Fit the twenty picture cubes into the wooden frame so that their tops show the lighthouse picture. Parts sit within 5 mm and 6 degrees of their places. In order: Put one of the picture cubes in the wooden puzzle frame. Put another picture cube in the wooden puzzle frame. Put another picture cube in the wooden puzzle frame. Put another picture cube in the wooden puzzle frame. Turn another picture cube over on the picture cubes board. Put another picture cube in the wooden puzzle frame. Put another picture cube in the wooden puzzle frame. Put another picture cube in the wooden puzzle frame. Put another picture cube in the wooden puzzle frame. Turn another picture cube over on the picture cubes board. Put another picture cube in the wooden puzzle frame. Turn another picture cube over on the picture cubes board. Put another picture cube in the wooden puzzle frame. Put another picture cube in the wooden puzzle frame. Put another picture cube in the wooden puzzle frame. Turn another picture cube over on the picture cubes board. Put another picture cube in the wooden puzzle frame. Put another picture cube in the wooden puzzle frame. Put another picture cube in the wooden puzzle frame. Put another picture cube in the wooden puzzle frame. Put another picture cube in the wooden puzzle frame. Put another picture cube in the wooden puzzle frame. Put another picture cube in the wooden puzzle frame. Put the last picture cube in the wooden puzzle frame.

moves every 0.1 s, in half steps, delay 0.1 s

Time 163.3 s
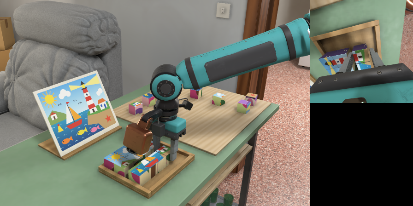C525 R508639452500600500579500439043

R503462500
R504432502
R512416509498504504500
R525414523495512506500
R549432551489524511500
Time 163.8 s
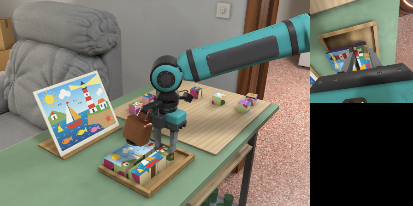C525 R508629453500600499579500439043

R576460582483540517500
R598480608477552525500
R616490624477562531500
R623494630477566536500
R627496635481568538500
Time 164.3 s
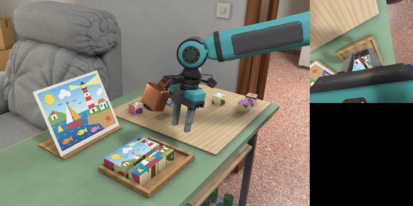C525 R527622474480597488552500415043

R628498635484568539500
R628500637489568541500
R629500636493568542500
R628500638497568542500
R628500636501568542500
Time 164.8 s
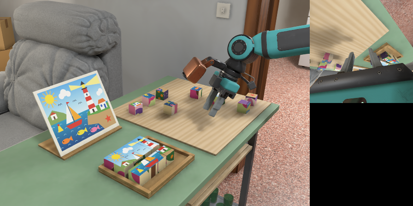C525 R552622501449586495508499400043

R627500637506568542500
R625500637510568541500
R624500635514568540500
R617502626517564535500
R606504610517558530500
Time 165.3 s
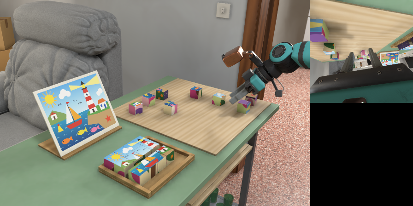C525 R574622525431569523467499406043

R584508587514546522500
R561512563512534516500
R537514540509522508500
R519514521
R508512509
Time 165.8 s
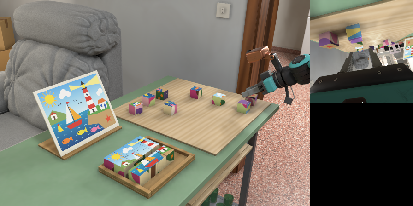C525 R588624540432556546443499418043

R504510502
hold
R501502499
hold
hold
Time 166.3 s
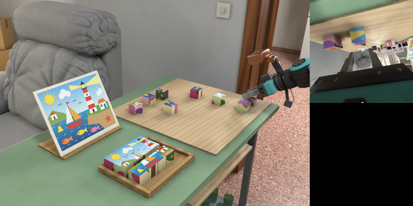C525 R589626541432556548442500418043

hold
hold
R500500497
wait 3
R501514499500500500519
R501532499
R501554499
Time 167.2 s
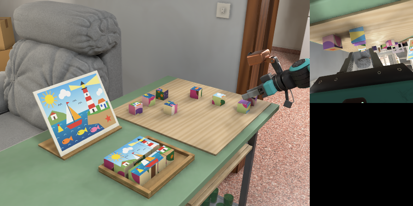C525 R588628541432556548442500418062

R501566499
R500556500
R501540499
R501520499
hold
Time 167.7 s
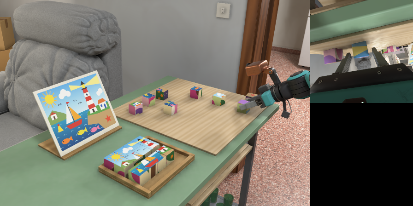C525 R588638541432556548442500418062

R501502499
hold
hold
R501498499500500500472
hold
hold
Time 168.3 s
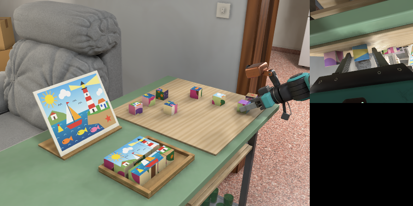C525 R588639541432556548442500418049

hold
hold
R501498499501500501493
R501498499501500501504
hold
R501494499
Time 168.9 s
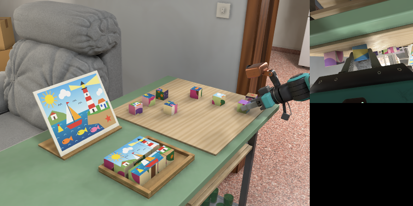C525 R588639541432556548442500418039

R501486499
R499466499499500499500
R497440497
R491426490495500494500
R480430481491500487500
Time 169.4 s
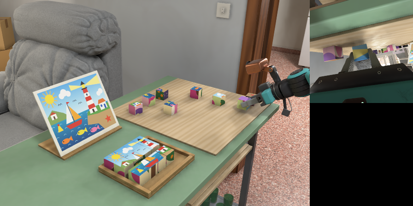C525 R588632540433557547442500418039

R469440471487500479500
R461458465482500473500
R452472457477500467500
R445484450471500461500
R435492443468500454500
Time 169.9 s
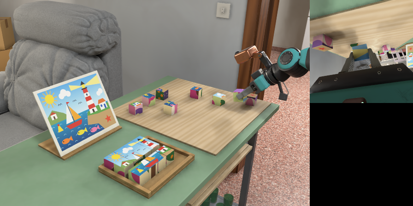C525 R579624533445574538443500418039

R422494433462500446500
R413496424457502439500
R405496418454502434500
R403498414454500432500
R401498413451500431500
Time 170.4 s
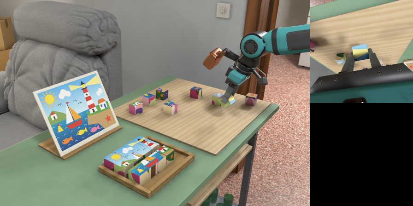C525 R562624519481597514442500418039

R402498411451500432500
R400498412450500432500
R401502413451500434500
R406506417452500438500
R421520428459500446500
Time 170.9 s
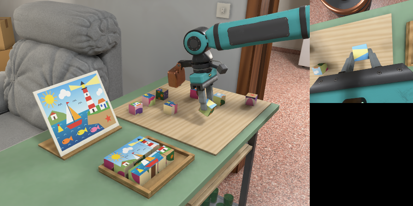C525 R542624502526595483442501418039

R437538443467500457500
R458554460476500470500
R475562475484500482500
R490558487
R497548495
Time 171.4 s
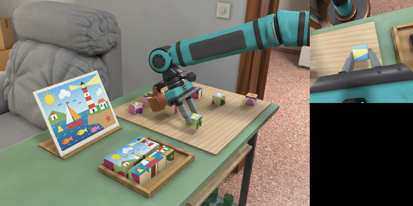C525 R533634494546583469443501418039

R501534497
R502520499
R502510499
hold
hold
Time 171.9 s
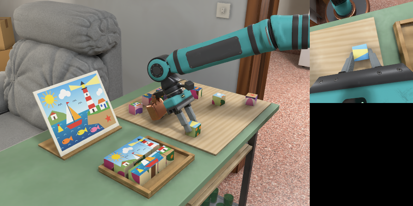C525 R533639493546583468443500418039

hold
hold
hold
R503498501
R504498502
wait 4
R502498499500500500523
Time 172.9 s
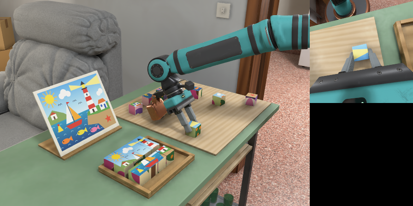C525 R533639494546583468442500418039

hold
hold
hold
R503494501
R503486501
R503470501
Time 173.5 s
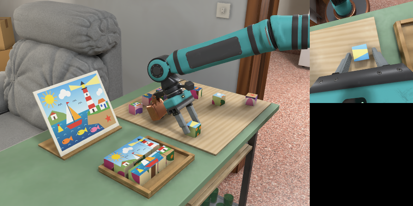C525 R533639494546583468442500418062

R503448501
R502440499502508503500
R502446499504520507500
R502464499510540513500
R503482501518564517500
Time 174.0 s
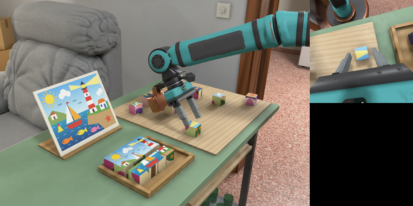C525 R533630493542584467438500422062

R503490500527586520500
R503494500531600520500
R502496501537608519500
R502496501539610513500
R502498501543610507500
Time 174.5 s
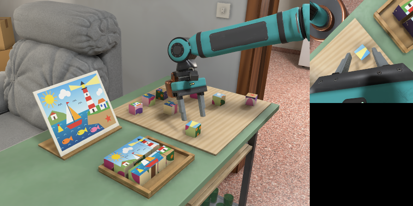C525 R533629494510594468404501473062

R500498500541608500500
R500498500539600495500
R500496500534588493500
R502496500527570492500
R502496499519550493500
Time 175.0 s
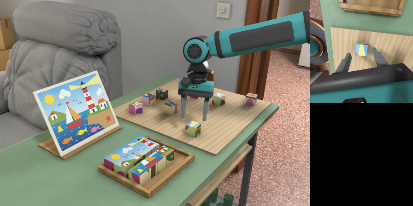C525 R533629494498600493409501542062

R502498499511530495500
hold
R502498499502506499500
hold
hold
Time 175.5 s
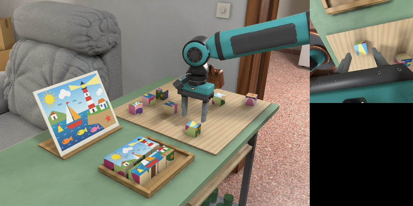C525 R533629494500600500418500557062

hold
R502512499
R502526499500502500500
R500544500
R500554500
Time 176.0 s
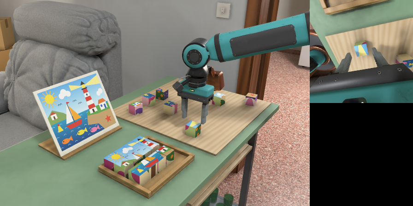C525 R533632494500600500419500558062

R503548500
R503532500
R503516500
hold
R502500499
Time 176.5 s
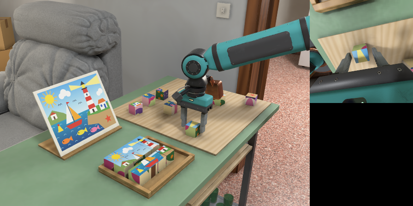C525 R533639494500600500419500558062

hold
hold
hold
R503498500500500500472
hold
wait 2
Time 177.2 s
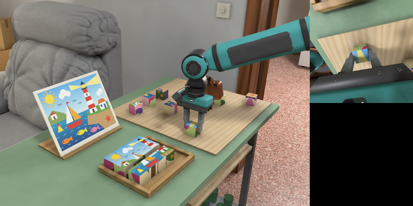C525 R533639494500600500419500558039

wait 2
R502496499500500500493
R502488499500500500504
R500476500
R499446498
R491420494
R467404482
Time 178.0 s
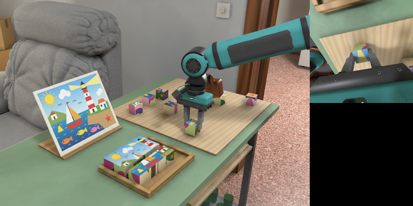C525 R533635494501600500419500558039

R438406466500502500500
R400430447
R373458431
R362484427498502501500
R368498428498504501500
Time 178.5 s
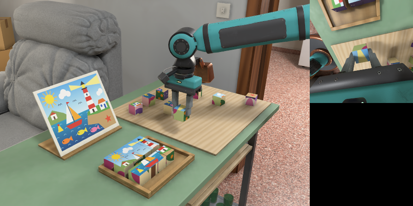C525 R516620485501600501419500559039

R389510440
R415516454
R447522470
R472522483
R490518493
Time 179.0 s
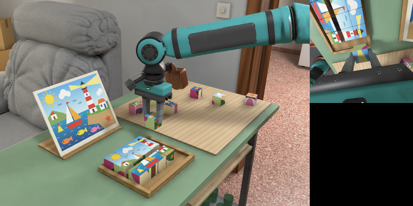C525 R497623475501600500420501561039

R498514497
R500508500
hold
R503500500
hold
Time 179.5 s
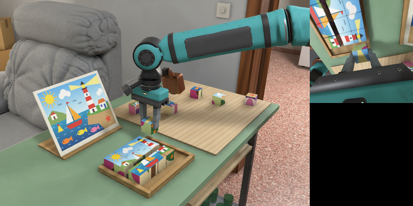C525 R496626474500600500420500561039

hold
hold
R503504500
R503514500
R503532500
R503542500
